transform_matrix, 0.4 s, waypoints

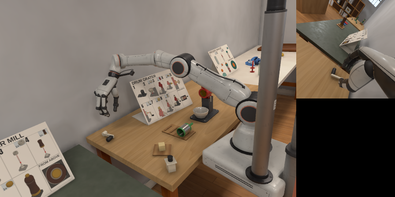R 697 358 985, 0 3 -100, -26 97 3, 44, tips 22 34 176, 34 99 178, 9 99 178, -14 57 94, -30 55 85. Base. Camera -344 793 1480, 77 -52 -37, -59 -80 -11
matrix: -0.966 -0.258 0.002 0.697 -0.258 0.966 0.029 0.358 -0.010 0.028 -1.000 0.985; gripper: 0.044; thumb: 0.022 0.034 0.176; index: 0.034 0.099 0.178; middle: 0.009 0.099 0.178; ring: -0.014 0.057 0.094; little: -0.030 0.055 0.085
base: 0.000 0.000 0.000

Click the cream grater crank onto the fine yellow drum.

matrix: -0.906 -0.400 0.137 0.718 -0.396 0.916 0.056 0.401 -0.148 -0.004 -0.989 0.909
